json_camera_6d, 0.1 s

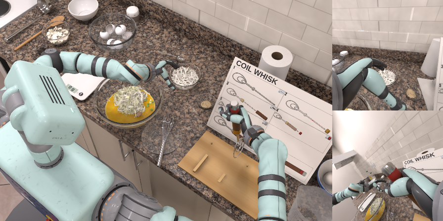R 159 4 1093, -92 -16 35, 34 -77 54, 0, tips 17 50 94, 19 32 59, 5 31 55. L 35 -125 1340, 72 47 50, -12 80 -58, 81, tips 13 16 100, 18 -90 103, 3 -92 103. Base. Camera 1197, -2 -58 -81
{"right": {"position": [0.159, 0.004, 1.093], "rotation": [-0.184, -0.617, -0.765, 0.344, -0.770, 0.538], "gripper": 0.000, "thumb": [0.017, 0.050, 0.094], "index": [0.019, 0.032, 0.059], "middle": [0.005, 0.031, 0.055]}, "left": {"position": [0.035, -0.125, 1.340], "rotation": [0.680, -0.365, -0.636, -0.115, 0.803, -0.584], "gripper": 0.081, "thumb": [0.013, 0.016, 0.100], "index": [0.018, -0.090, 0.103], "middle": [0.003, -0.092, 0.103]}, "base": [0.000, 0.000, 0.000]}

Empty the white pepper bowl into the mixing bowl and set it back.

{"right": {"position": [0.159, 0.004, 1.093], "rotation": [-0.189, -0.617, -0.764, 0.344, -0.770, 0.537], "gripper": 0.000, "thumb": [0.021, 0.061, 0.087], "index": [0.018, 0.032, 0.055], "middle": [0.005, 0.035, 0.050]}, "left": {"position": [0.079, -0.108, 1.359], "rotation": [0.700, -0.376, -0.608, -0.071, 0.809, -0.583], "gripper": 0.081, "thumb": [0.013, 0.015, 0.101], "index": [0.018, -0.093, 0.102], "middle": [0.003, -0.093, 0.103]}, "base": [0.000, 0.000, 0.000]}
